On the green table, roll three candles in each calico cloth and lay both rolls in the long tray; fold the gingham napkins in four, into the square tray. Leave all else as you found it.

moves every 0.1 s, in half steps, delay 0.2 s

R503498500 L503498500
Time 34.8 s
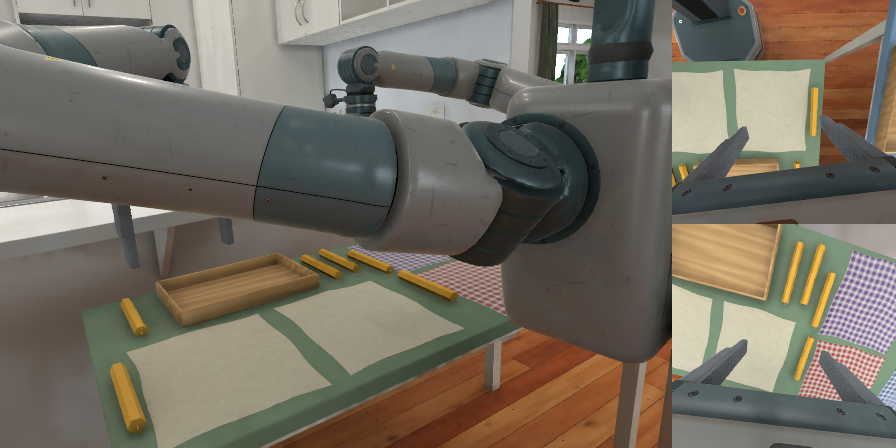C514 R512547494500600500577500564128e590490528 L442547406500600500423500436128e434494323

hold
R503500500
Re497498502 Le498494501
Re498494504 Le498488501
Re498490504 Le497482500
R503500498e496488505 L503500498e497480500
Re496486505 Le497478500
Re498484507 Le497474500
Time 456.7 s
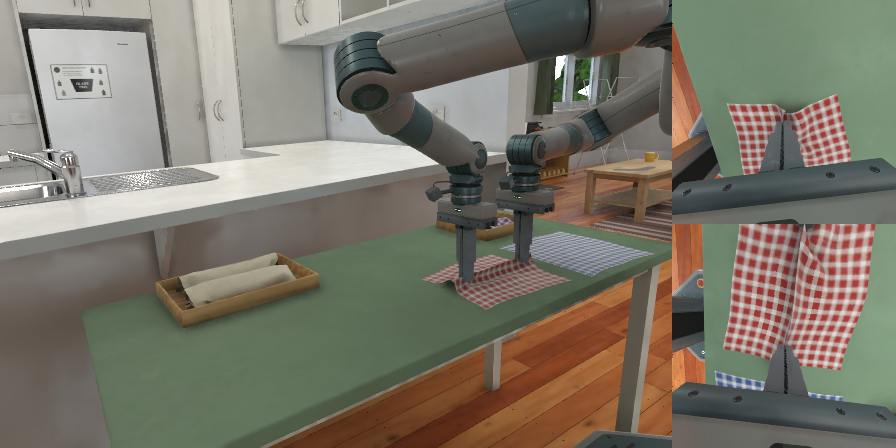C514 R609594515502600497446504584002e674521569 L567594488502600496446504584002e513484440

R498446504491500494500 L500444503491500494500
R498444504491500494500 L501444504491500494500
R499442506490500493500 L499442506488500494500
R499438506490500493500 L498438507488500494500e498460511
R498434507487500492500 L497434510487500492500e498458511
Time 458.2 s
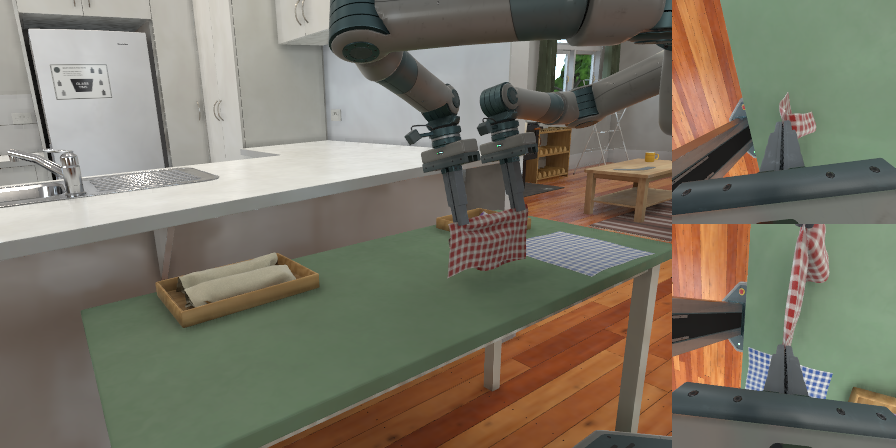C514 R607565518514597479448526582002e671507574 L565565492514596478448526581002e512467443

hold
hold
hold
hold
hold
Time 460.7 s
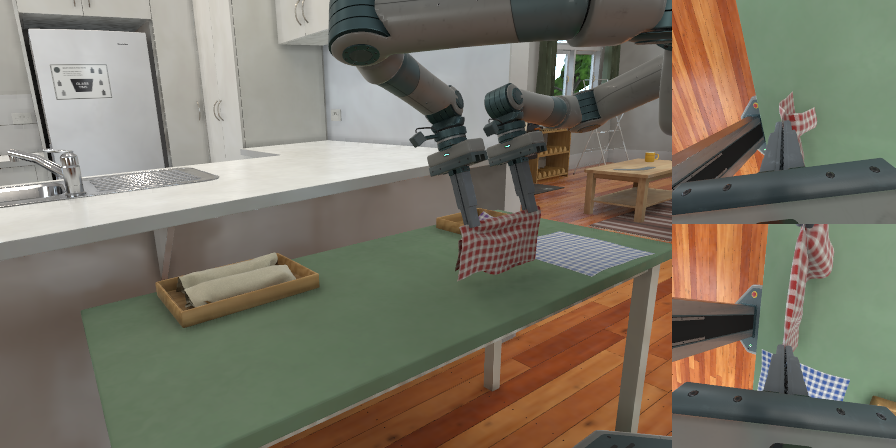C514 R612565510519593470450536579002e672512573 L571565483519593470451536579002e512469441

R503512500 L503512500
R494520515496500498500 L494520515496500498500e503506520
R488526521 L488526524
R485528526497500500500 L485526526497500500500
R485526526 L486524528
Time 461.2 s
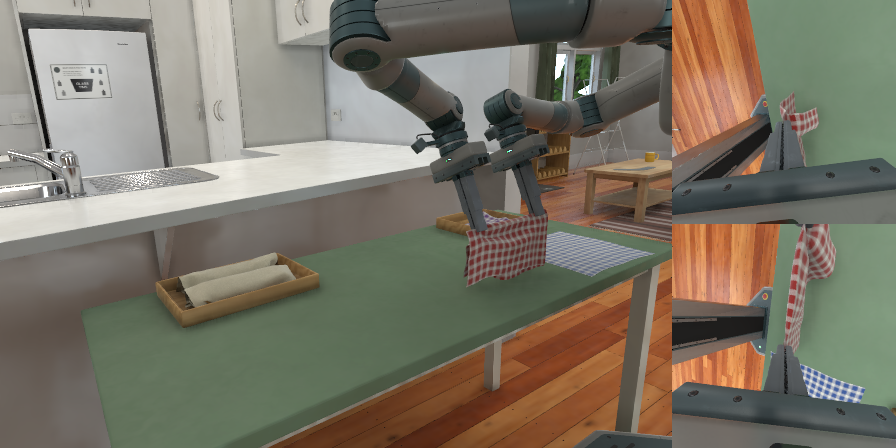C514 R614566508522591465451542577002e673514572 L572567481522591465452541577002e512470442

R486522528 L483522528
R484520529500500500500 L484520529500500500500
R484520529 L484520529
R483522530499500498500 L483520530
R483522530 L483522530500500500500
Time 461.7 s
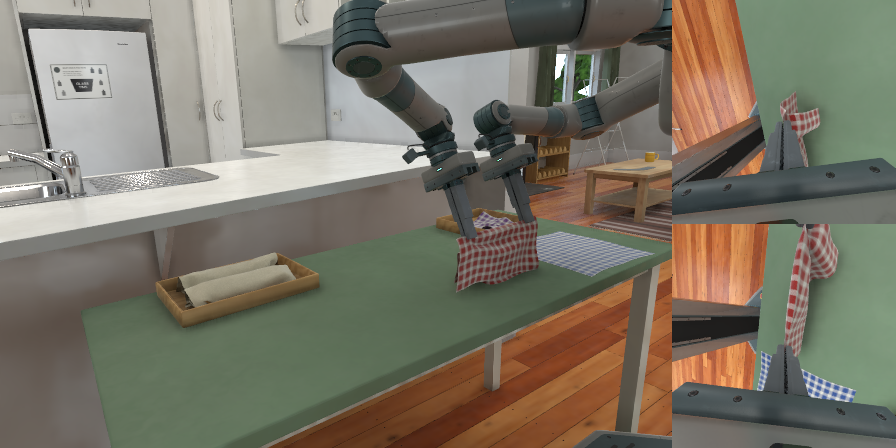C514 R610572514523590463452543576002e673515572 L568572488523590464452543576002e513473448

R481524532 L481522532
R481526532 L481526532499500498500
R481528532500500500500 L481528532
R481530532 L482532533
R481534534 L481534534498500501500e514518539
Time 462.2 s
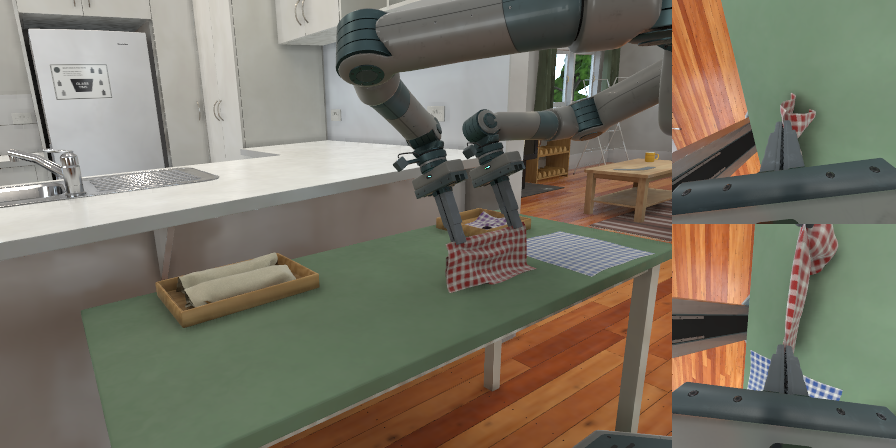C514 R605578521524590463452544576002e671516570 L564578494524590463452544576002e515477453

R481536534498500501500 L481534534
R479536536 L481536534
R479534536 L479534536500500500500
R479532536500500500500 L479532536
R479532536 L479532536
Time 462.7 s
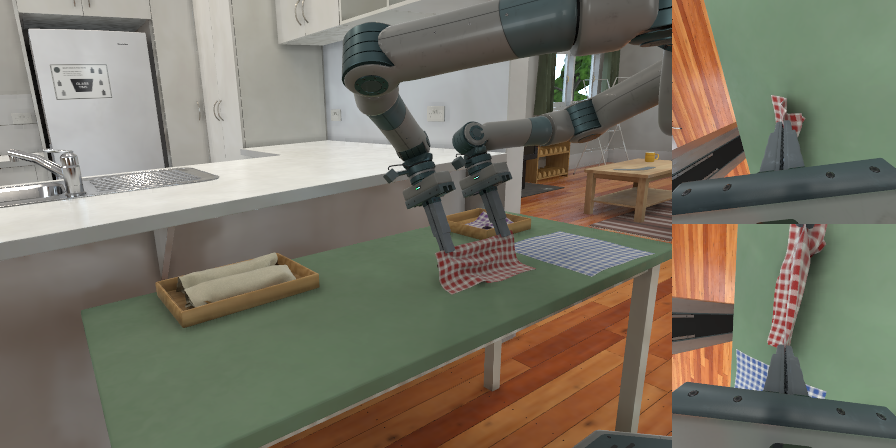C514 R601585528524589461452545575002e668517568 L559585501524589462452545575002e518481460

R479530536 L479530536
R478528537 L479528538
R479528538 L479526538
R479524538 L479524538
R479520538 L479520538e523520540
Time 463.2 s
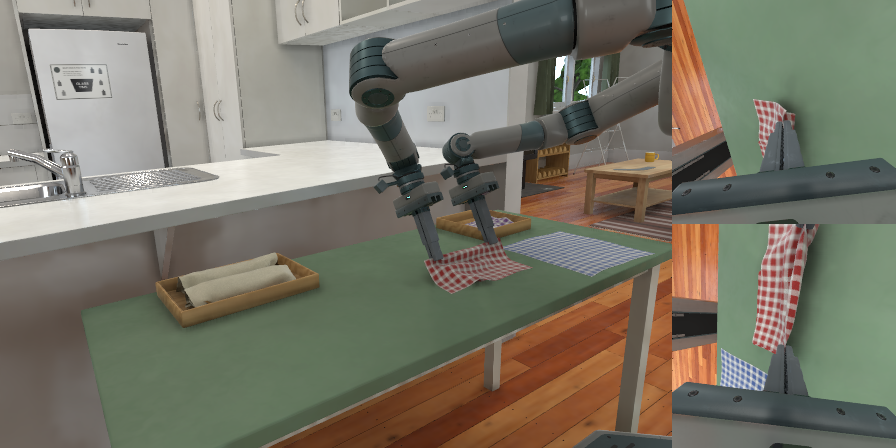C514 R596592535524589461452546575002e663517564 L554592509525589462453546575002e521486466

R480514540 L480516540e524516542
R479510543 L479510543
R481508544 L481506544
R483506545 L483504545
R487504540 L485504541
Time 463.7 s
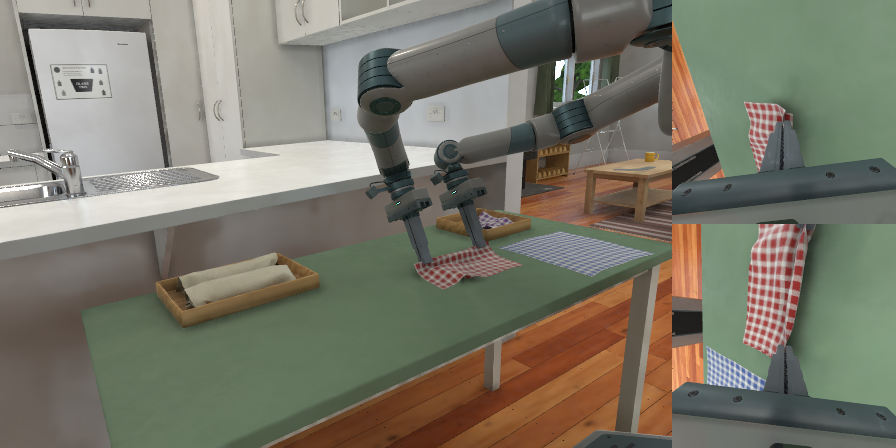C514 R591596544524589461452546575002e657516561 L550596518525589462453546575002e525489473

R491502534 L491504534
R494502525 L495502526
R497502520 L497502520
R500502513 L498500514
R500500510 L499500508
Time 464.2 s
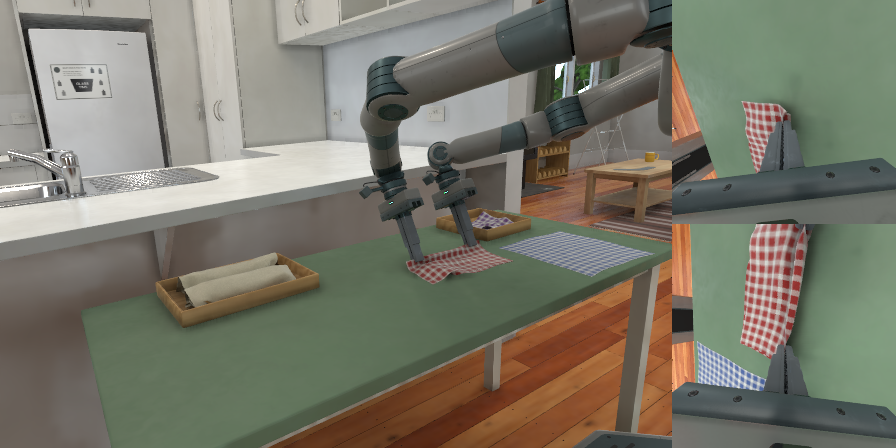C514 R588597551524589461452546575002e652513557 L547597525524589462453545576002e529492478

hold
hold
hold
hold
hold
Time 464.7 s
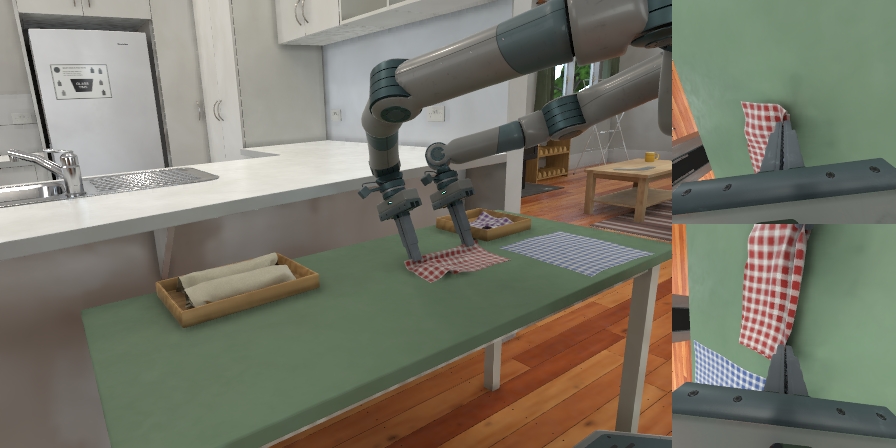C514 R588598553524589462452545575002e651513557 L546597527524589462453545576002e530492479

hold
hold
R506496498
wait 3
R503498498
hold
L502498499500500500510
L502498499500500500507
L500496500498500501515
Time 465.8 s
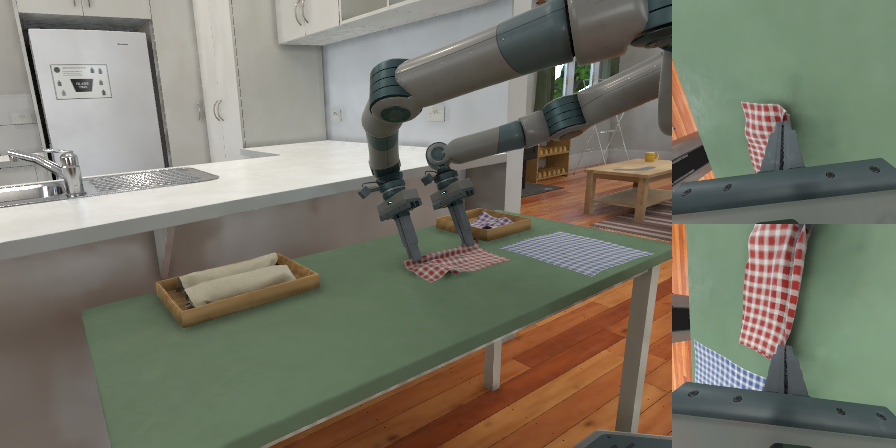C514 R588597553524589461452545575002e651513557 L546597527524589462453545576002e530492479

hold
L498490504501500502507
L496484511504500502500
L492478516508500504500
L492474516512500509500
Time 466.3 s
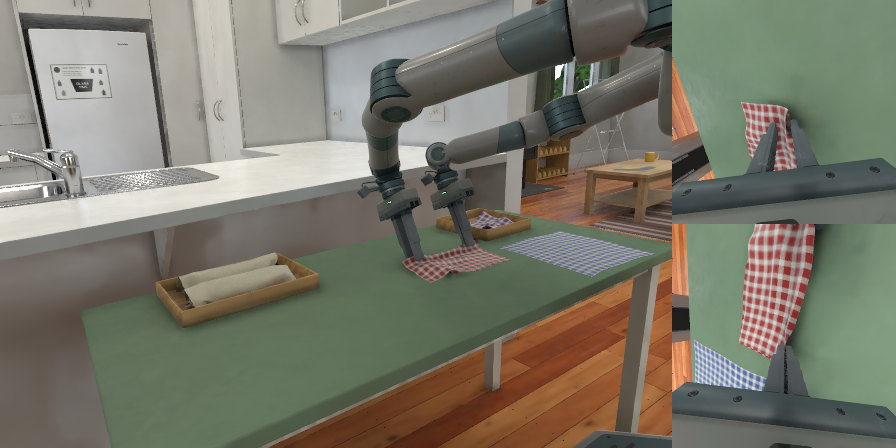C514 R588598553524589461452545575002e651513557 L546597527524589462452545576024e530492480

L493474510517500512506e481464484
L495474504524500515500
L501476494529500518504
L503480488534500522500
L508482484534500522500
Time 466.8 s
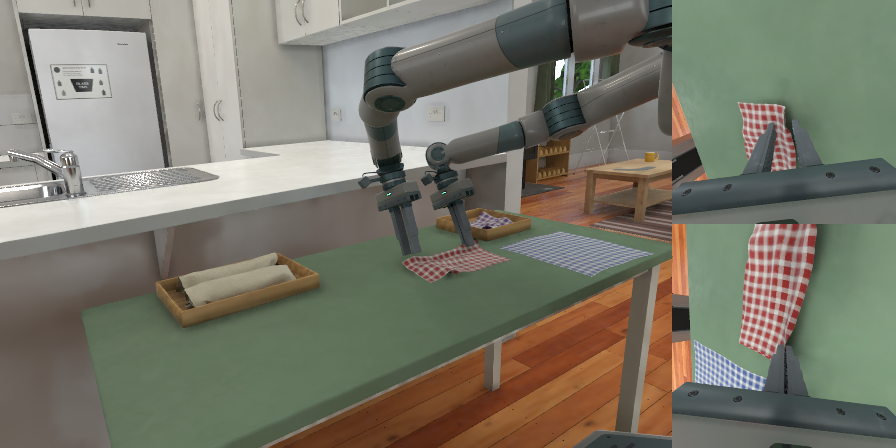C514 R588597553524589461452545575002e651513557 L544592530517595472450533580034e525484474

L508484487530500517500
L508488491523500510500
hold
L506496498507500502503
L503498498501500502500
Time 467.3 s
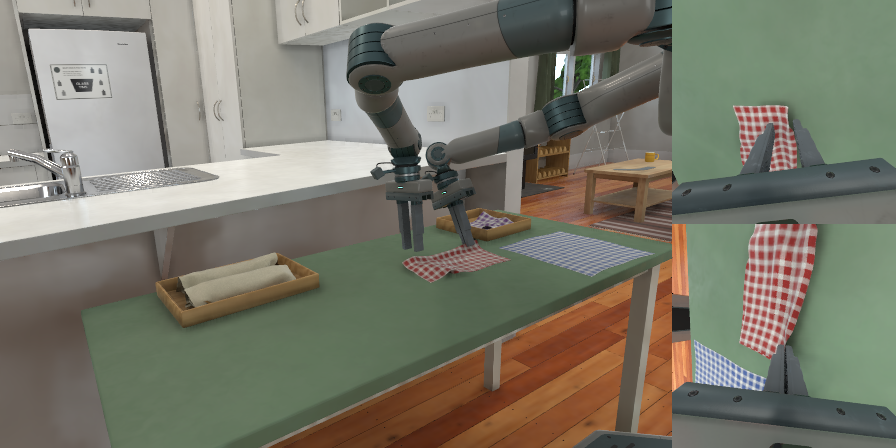C514 R588597553524589462452545575002e651513557 L544590527504600493447509584034e519478463

hold
hold
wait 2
R504496499500500500510
R503496500500500500518
R503494500
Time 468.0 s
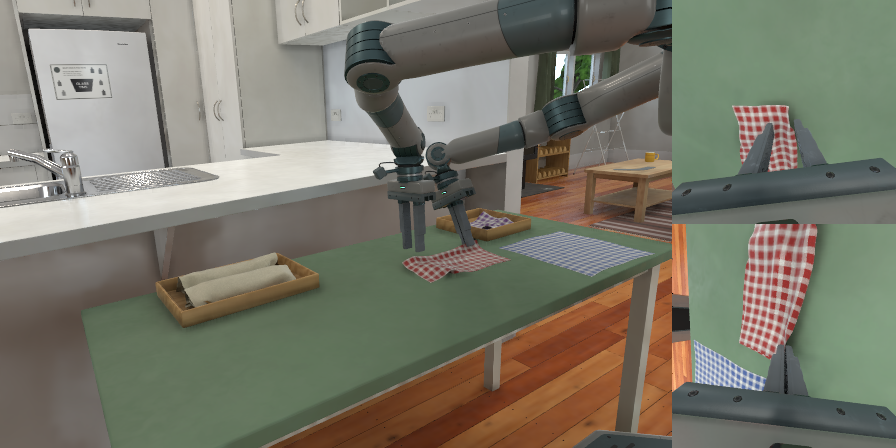C514 R588598553524589462452545575002e651513557 L545590527504600494447507584037e519478462

R501492502502500499504 L503498498500500500497
R499484506504500502500 L504498492504500502500
R496476511509500506500 L506496485506500505497
R494470515514500509500e524480532 L509496476509500506500
R496468511520500513505 L514496469509500506500e488492471
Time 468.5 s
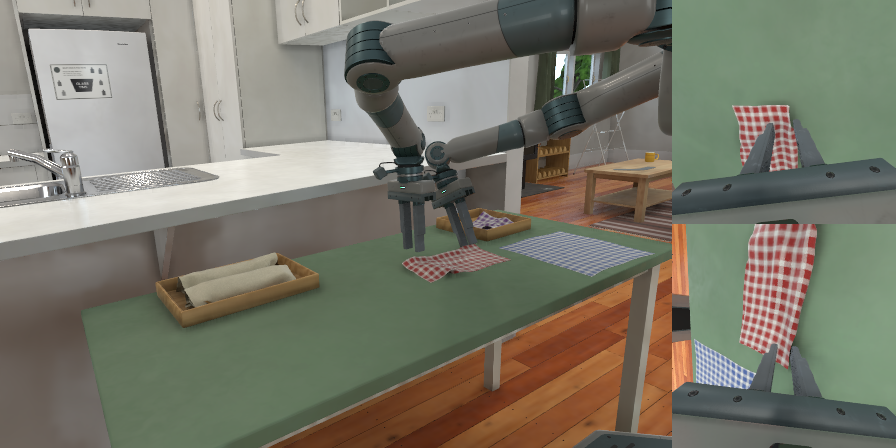C514 R587597554524589462452545575024e651512557 L545590527504600494447507584034e518478462

R505474494524500515500 L517498462508500504500e490492473
R518482471528500517500 L517500460e491496474
R531488444530500520500 L520502460
R542492426531500522503 L522506459
R545494419528500521500 L522510463
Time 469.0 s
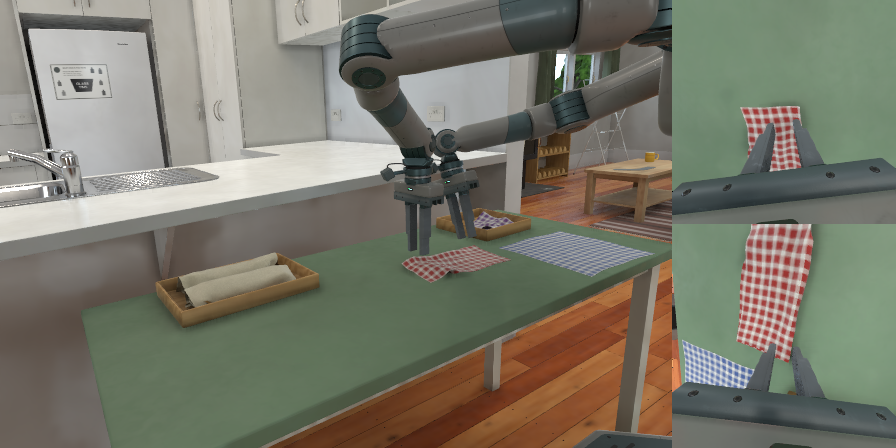C514 R587592554516596476449529581029e660510566 L547590521500600500447500585033e516476456

R544496422524500519500 L520512467
R535506436518500514500 L515516474
R525518454512500509500 L512524479
R517532470508500504500 L508530484
R513540480504500502500 L507532490
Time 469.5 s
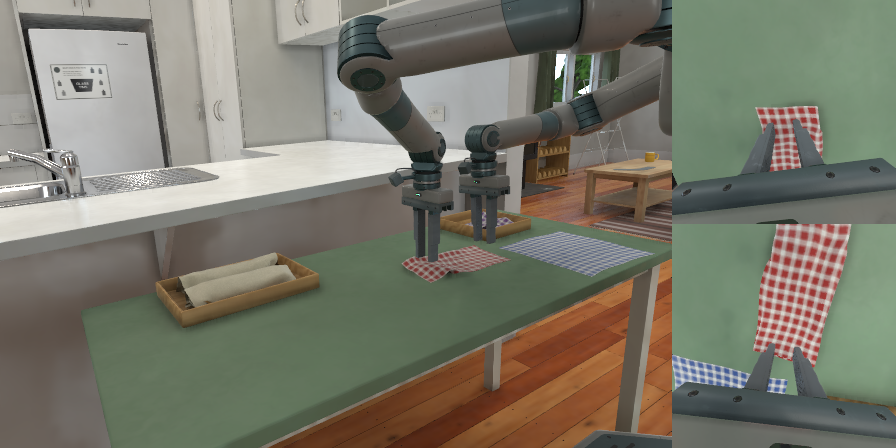C514 R595591539502600497447503584032e673514572 L551592513500600500447500585033e515479452

R509536488 L505528494
R505526494 L503522498
R503516498 L503514498
R503510500 L502510499
R503506500
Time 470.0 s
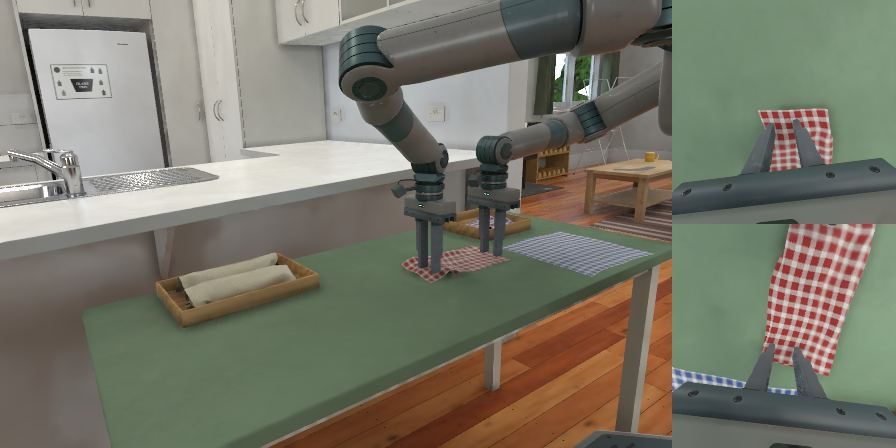C514 R597598536500600500447500585032e673518570 L551599512500600500447500585033e515483452

hold
hold
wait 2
R502500499 L503500500
R502502499
R502504499 L503502500
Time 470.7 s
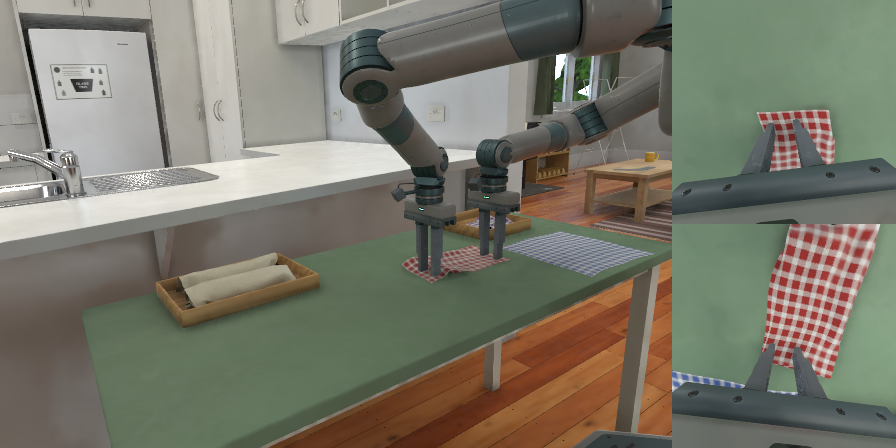C514 R597600536500600500447500585032e673518570 L551600512500600500447500585033e516483452

R502504499500500500495 L502502499500498500492
R502504499 L502504499
R502504499
L502504499
R503504500501500502492 L502504499500500500496
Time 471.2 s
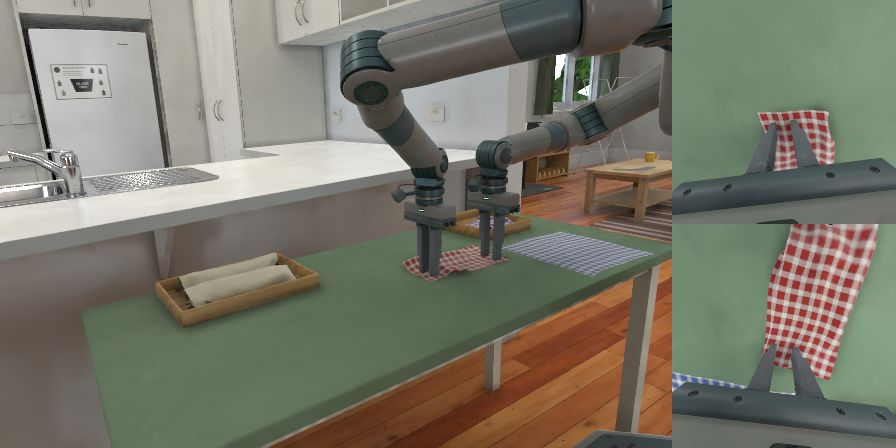C514 R597600536500600500447500585027e673519570 L551600512500600500446500584025e516484452

hold
R503504500500500500496 L503502498498500501494
hold
R503502500500500500494 L503502498498500501495
hold
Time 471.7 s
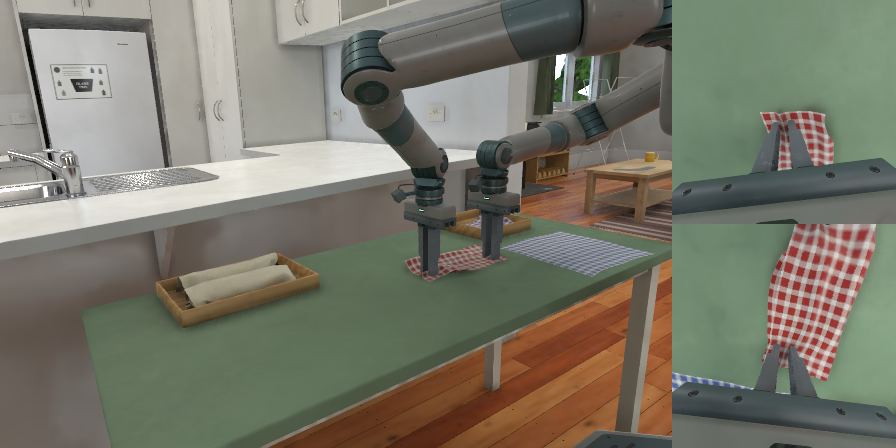C514 R597600536500600500446500584016e673519570 L551600512500600500446500584016e516484452

R503504500500500500496 L503504498500502500496
hold
L502502499500500500495
R503502500
hold
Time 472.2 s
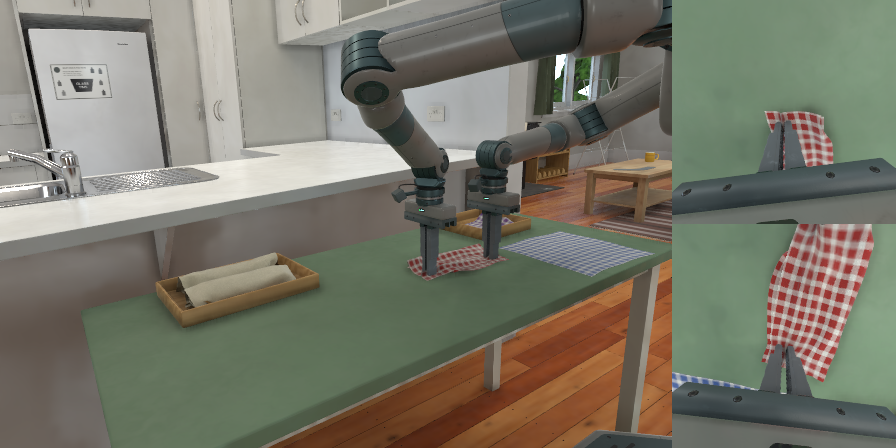C514 R597600536500600500446500584008e673519570 L552600512500600500447500585002e516484452

hold
R503504500
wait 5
L502504499
hold
hold
L502502499
hold
hold
hold
hold
R503502500
hold
R503504500 L502504499
hold
L502502499
hold
hold
hold
L502504499
hold
L502502499
hold
hold
hold
hold
L502504499
hold
hold
L502502499
hold
hold
hold
hold
L502504499
hold
hold
L502502499
hold
hold
hold
hold
L502504499
hold
R503502500
L502502499
hold
hold
R503500500501500502500 L502498499
R501494502 L502494499
R501486504 L500486500
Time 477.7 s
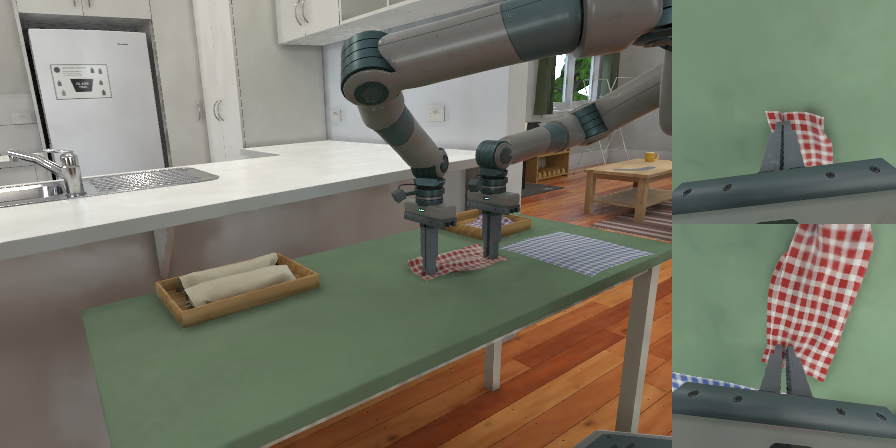C514 R597600536500600500446500584008e673519570 L552600512500600500446500584002e516484452

R500478507 L498476501
R498468511 L496464505
R494458515500500500495 L496456511500502500500
R490448520 L492448516
R488442521 L492444516
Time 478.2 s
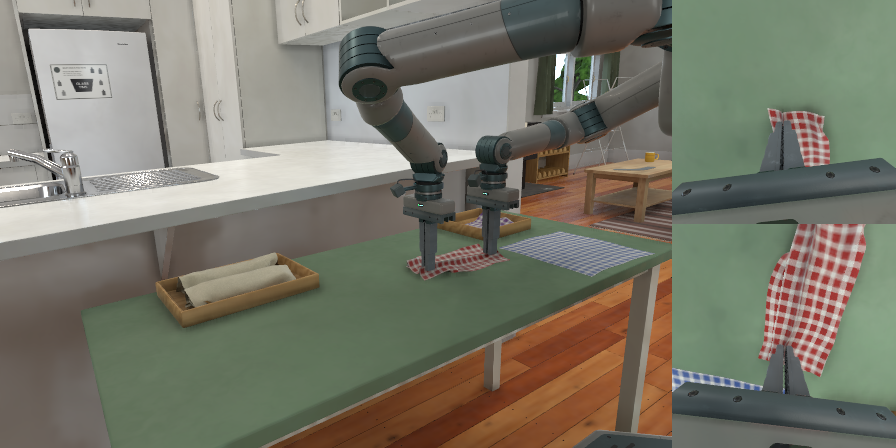C514 R596596537500600500446500584002e673516571 L551595513500600500446500584002e515481451

R490448520 L492448516
R490458517 L495458514
R494474509 L497472510
hold
hold
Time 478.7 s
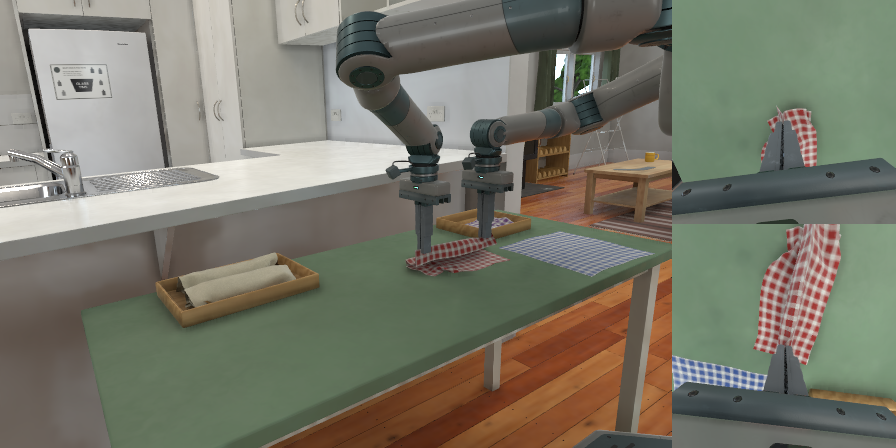C514 R594586541500600500446500584002e672511574 L549586516500600500447500585002e514476451

L502498499
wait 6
R496490505501500502500 L498488504501500502500
R491480512 L494478509
R484462522504500502500 L489460518502500503500e500474507
R478448531505500504500 L482448526505498504500
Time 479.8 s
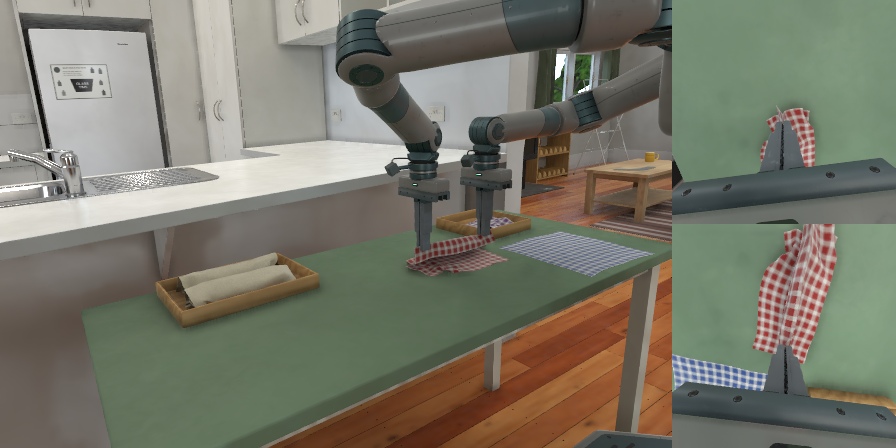C514 R593585542500600500446500584002e672510574 L548585516500600500447500585002e514475451

R473434538507500502500 L477434532506498505500
R468424544508500504500 L474426535506498505500
R467422542 L472422536506500505500
R468422544506502505500 L472422536505500504500
R470426540505500504500 L474426535505500504500
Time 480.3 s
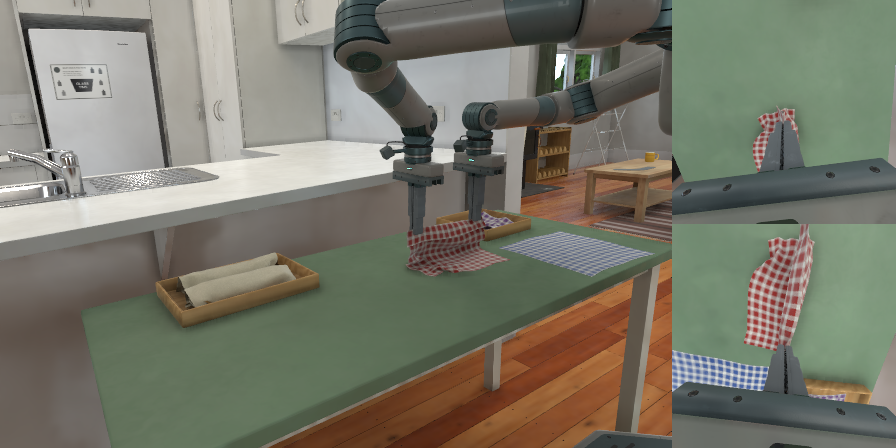C514 R587574549498600504446495584002e668501576 L544574522497600504446495584002e514468450

R470426537506500505500 L474426535505500504500e502464503
R472426536e481448504 L474426535505500504500e505462506
R472424536507500502500 L470424537506500505500e504462505
R472422536507500502500 L471424539e506464511
R472426536506500505500 L475426536505500504500
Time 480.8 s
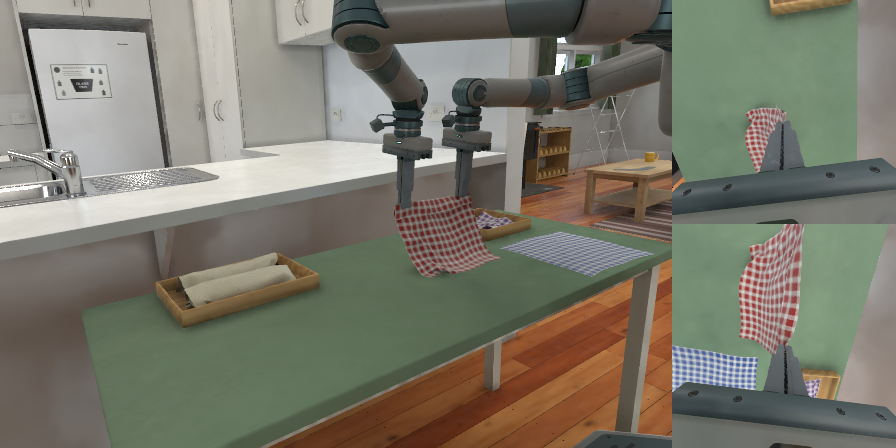C514 R581560556495600507447491584002e666494577 L538560529495600507446492584002e514462450

R475432534505500504500 L475430534505500504500
R479440528505500504500 L479438528505500504500
R486452521 L484452522
R489464516 L488466514
L494480509501500502500
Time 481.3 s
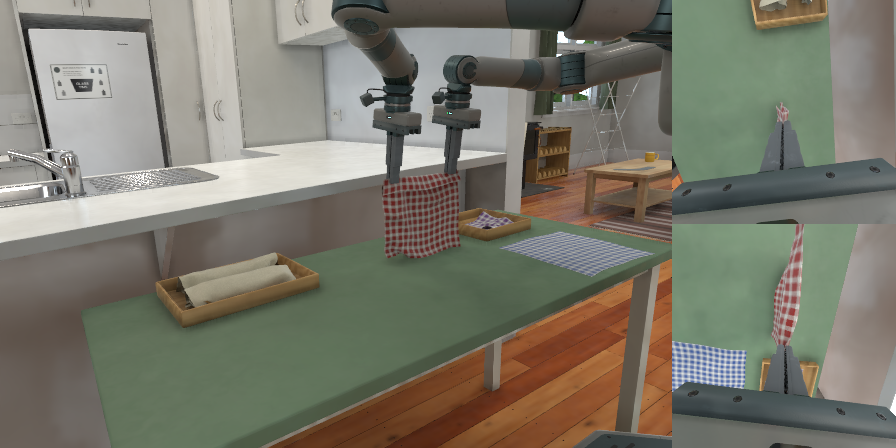C514 R575546564493599511447487584002e662484577 L532546536493599511447487584002e515455450

R500490503501500502500 L499488506
hold
R503496500
hold
hold
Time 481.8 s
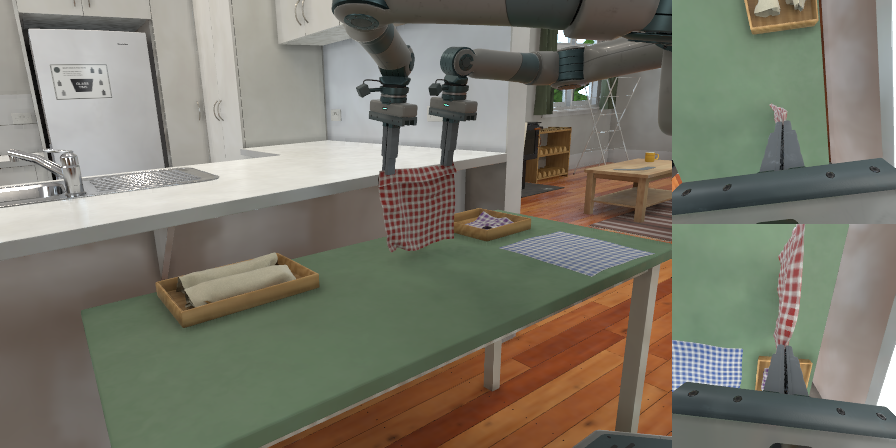C514 R574542566493599512447486584002e662481577 L530542538492599512447486583002e515453451

hold
hold
hold
hold
hold
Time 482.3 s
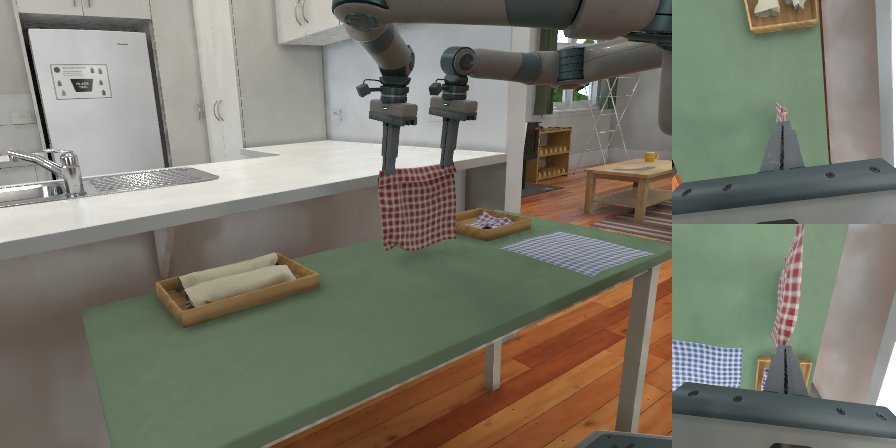C514 R574542566493599512447486584002e662481577 L530542538492599512447486583002e515453451

hold
hold
hold
hold
hold
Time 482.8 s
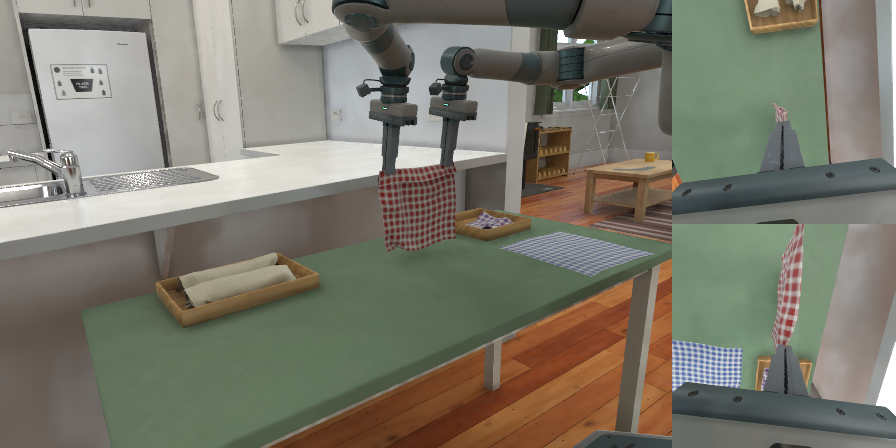C514 R574542566493599512447486584002e662481577 L530542538492599512447486583002e515453451

hold
hold
hold
R508504491 L507504490
R516512481 L514510479
